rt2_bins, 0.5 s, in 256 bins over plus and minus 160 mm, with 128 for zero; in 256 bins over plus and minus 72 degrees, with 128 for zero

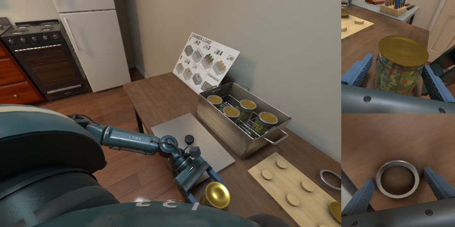R 513 -500 17, 1 2 -100, 65 76 2, 89. L 279 10 57, -21 -94 -27, -98 22 -1, 88. Base. Head 33 43. Camera 98 46 523, 61 40 -68, 55 -83 0

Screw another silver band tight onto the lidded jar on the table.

0 128 128 128 128 128 128 125 128 128 128 128 128 128 139 128 128 128 128 128
